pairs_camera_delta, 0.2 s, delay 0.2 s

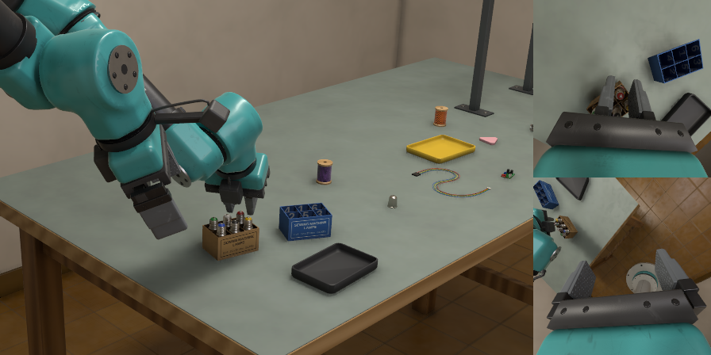R -119 22 1048, 33 71 63, 15 61 -77, 94. L -41 38 1465, 9 60 79, 97 11 -19, 24. Camera 675, 4 -92 -39

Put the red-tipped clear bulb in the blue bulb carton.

L: position x=+0 y=+7 z=+3
